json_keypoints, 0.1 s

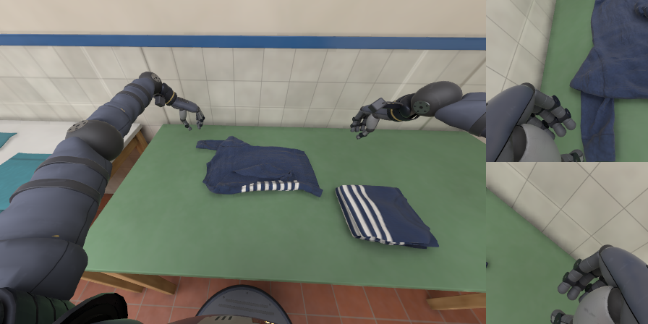R 654 -335 182, 14 1 -99, 98 14 14, 20, tips 15 29 124, 21 64 125, 4 64 125, -13 65 122, -28 67 109. L 715 299 114, 0 -2 -100, -47 88 -2, 24, tips 15 -27 124, 21 -66 125, 4 -66 125, -13 -67 122, -27 -69 109. Head 7 46. Camera 130 10 521, 69 8 -72, 12 -99 0
{"right": {"points": [637.8, -336.9, 301.3, 634.8, -338.0, 179.7, 673.7, -332.6, 185.1], "thumb": [15.3, 29.3, 123.7], "index": [20.6, 63.9, 125.3], "middle": [4.3, 63.8, 124.8], "ring": [-12.9, 64.6, 121.6], "little": [-27.9, 66.7, 109.1]}, "left": {"points": [714.8, 301.6, 234.1, 704.8, 318.8, 113.7, 725.6, 280.1, 114.5], "thumb": [15.0, -27.2, 124.2], "index": [21.0, -66.2, 125.0], "middle": [3.9, -66.1, 125.3], "ring": [-12.7, -66.9, 121.8], "little": [-27.4, -69.2, 109.0]}, "head": [0.122, 0.798]}

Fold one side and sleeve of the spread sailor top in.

{"right": {"points": [637.7, -337.4, 301.1, 634.6, -338.4, 179.5, 673.7, -332.9, 185.0], "thumb": [15.4, 29.0, 123.8], "index": [20.6, 64.1, 125.3], "middle": [4.4, 63.9, 124.8], "ring": [-12.9, 64.6, 121.5], "little": [-27.8, 66.8, 109.1]}, "left": {"points": [716.9, 309.3, 232.1, 707.5, 327.7, 111.9, 726.9, 288.5, 112.3], "thumb": [14.9, -27.4, 124.2], "middle": [3.9, -66.8, 125.4], "ring": [-12.8, -67.1, 121.9], "little": [-27.3, -69.2, 108.9]}}
